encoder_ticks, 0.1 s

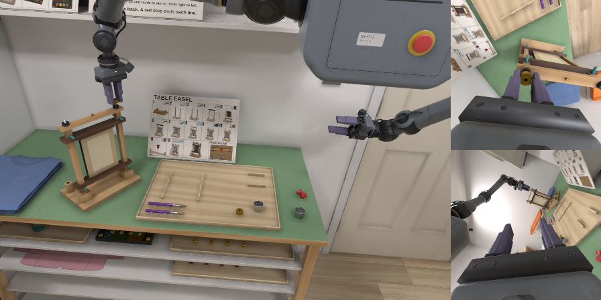R joints 35 47 -91 85 -5 61 -89, 324 -70 1106, -13 99 10, 48 15 -86, 56. L joints 36 98 -68 73 -62 15 129, 246 749 1164, 0 0 -100, -86 52 0, 25. Torso joints 785. Base. Camera -726 264 1593, 85 6 -52, 10 -99 5
2450,2584,1015,3017,1988,2740,1034,56,2463,3163,1279,2881,1345,2216,3519,25,785,0,0,2048

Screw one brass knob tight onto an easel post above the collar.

2450,2583,1015,3017,1988,2740,1034,56,2463,3163,1278,2882,1346,2216,3520,1,785,0,0,2048
